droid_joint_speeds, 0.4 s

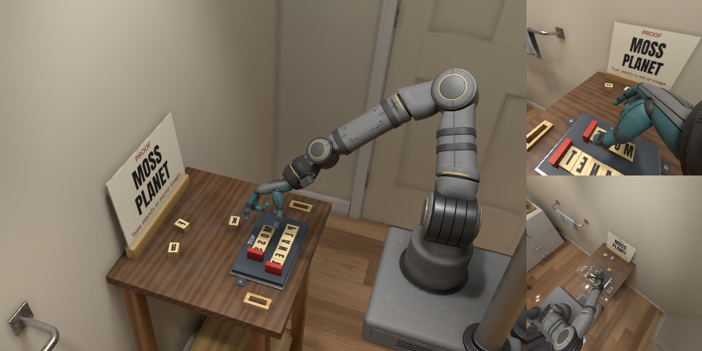R joints 86 47 74 128 3 11 -21, 463 16 112, 0 59 -81, 100 1 2, 42, tips 13 2 104, 13 77 106, 6 36 62. Torso joints 578. Base. Camera 158 845 1021, 26 -71 -66, -94 -35 1

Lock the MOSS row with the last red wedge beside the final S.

[0.18, -0.07, 0.14, -0.07, 0.03, 0.21, 0.02, 0.48, 0.000, 0.000, 0.000, 0.000, 0.000, 0.000, 0.000, 0.000, 0.003, 0.000, 0.000, 0.000, 0.000]
